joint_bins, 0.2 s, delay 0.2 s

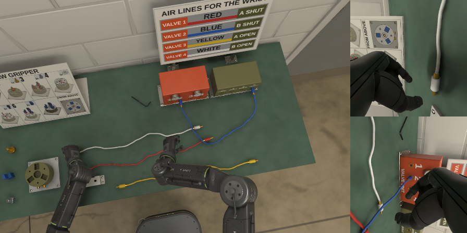R joints 93 20 -124 94 37 -78 62, 590 -154 127, 16 -69 -71, 96 28 -5, 17, tips 13 19 104, 12 60 105, 5 36 62, -9 33 56, -18 33 50. L joints 40 34 -49 75 0 -63 12, 642 345 57, 12 70 -71, -97 23 5, 17, tips 13 -19 105, 13 -60 106, 5 -37 62, -9 -34 55, -18 -33 50. Torso joints 846. Base. Camera 438 -109 1263, 23 -4 -97, -18 -98 0

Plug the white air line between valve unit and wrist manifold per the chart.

128 128 128 128 128 128 128 52 128 128 128 128 128 128 128 128 128 128 128 128 128 128 128 126 124 127 119 123 135 132 53 128 128 128 128 128 128 128 128 128 128 128 128 128 128 128 128 128 128 128
